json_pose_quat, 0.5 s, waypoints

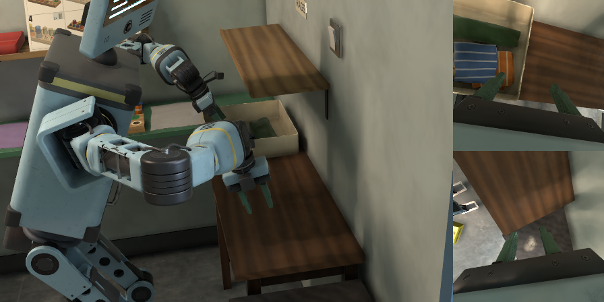R 445 -277 171, 27 -1 -96, 95 -16 27, 44. L 422 276 164, 51 -5 -86, -4 -100 4, 94. Base. Camera 252 -1578 994, 8 89 -45, 99 -13 -8
{"right": {"position": [0.445, -0.277, 0.171], "rotation": [0.091, 0.755, 0.642, 0.102], "gripper": 0.044}, "left": {"position": [0.422, 0.276, 0.164], "rotation": [0.023, 0.964, -0.015, 0.264], "gripper": 0.094}, "base": [0.000, 0.000, 0.000]}

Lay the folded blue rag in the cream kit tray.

{"left": {"position": [0.439, 0.189, 0.157], "rotation": [-0.054, 0.951, -0.083, 0.292], "gripper": 0.098}}
